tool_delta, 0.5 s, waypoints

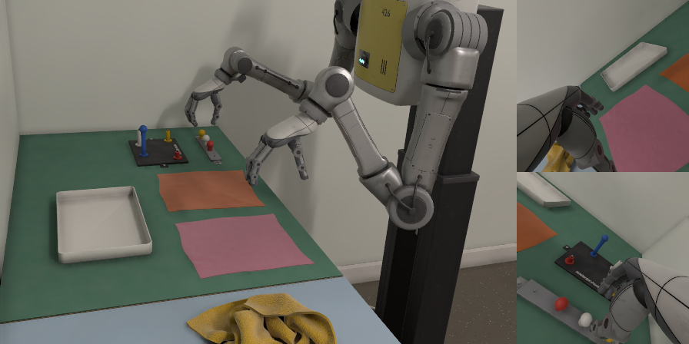R -150 585 1887, -1 100 0, -95 -1 -32, 46, tips 14 19 134, 25 82 136, 7 82 135, -11 82 131. L 68 487 1200, 0 100 0, 95 0 31, 104, tips 9 10 133, 25 -112 135, 6 -113 135, -11 -113 131. Base. Camera 1477, 2 37 93, 100 -5 0

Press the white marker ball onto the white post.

R497492519501500501501t500500500i500499499m500500500r500500500 L500499500 B500500500
